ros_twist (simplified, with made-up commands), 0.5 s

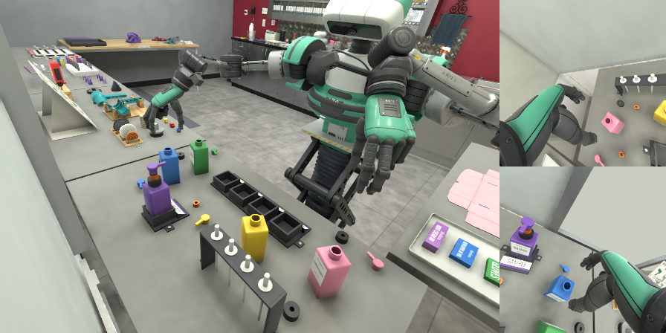R 568 -326 217, -1 0 -100, 95 -30 -1, 73, tips 15 5 125, 24 93 126, 6 94 125, -10 40 65, -21 39 59. L 481 267 328, 0 -1 -100, -78 -63 0, 74, tips 15 -4 126, 24 -93 126, 6 -93 125, -10 -40 65, -21 -39 59. Base. Camera 901 392 561, -61 -59 -53, -73 68 8

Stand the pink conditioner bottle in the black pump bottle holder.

right_twist: {linear: {x: 0.009, y: -0.002, z: -0.067}, angular: {x: 0.00, y: 0.00, z: 0.00}}
right_gripper: {position: 0.082}
right_thumb: {thumb_x: 0.000, thumb_y: 0.000, thumb_z: 0.000}
right_index: {index_x: 0.000, index_y: 0.000, index_z: 0.000}
right_middle: {middle_x: 0.000, middle_y: 0.000, middle_z: 0.000}
right_ring: {ring_x: 0.000, ring_y: 0.000, ring_z: 0.000}
right_little: {little_x: 0.000, little_y: 0.000, little_z: 0.000}
left_twist: {linear: {x: 0.036, y: 0.042, z: -0.262}, angular: {x: 0.00, y: 0.00, z: 0.70}}
left_gripper: {position: 0.082}
left_thumb: {thumb_x: 0.000, thumb_y: 0.000, thumb_z: 0.000}
left_index: {index_x: 0.000, index_y: 0.000, index_z: 0.000}
left_middle: {middle_x: 0.000, middle_y: 0.000, middle_z: 0.000}
left_ring: {ring_x: 0.000, ring_y: 0.000, ring_z: 0.000}
left_little: {little_x: 0.000, little_y: 0.000, little_z: 0.000}
cmd_vel: {linear: {x: 0.000, y: 0.000}, angular: {z: 0.000}}
